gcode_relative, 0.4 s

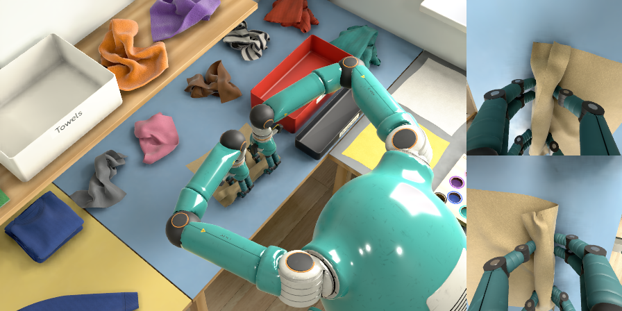R 478 -110 19, -3 1 -100, -100 3 3, 26, tips 0 -21 146, 12 22 146, -12 22 147. L 487 9 21, -1 0 -100, 100 -2 -1, 23, tips 0 19 146, 12 -21 147, -12 -21 147. Base. Camera -197 725 1614, 40 -41 -82, -76 -65 -4

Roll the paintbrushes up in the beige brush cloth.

T1 G91 G1 X-4.7 Y16.6 Z-0.1 A-0.3 B-0.1 C0.7 S23.9
T1 M100 (thumb) 0.0 0.1 -1.0
T2 G91 G1 X-6.4 Y16.8 Z0.2 A-0.2 B-0.3 C0.7 S20.8
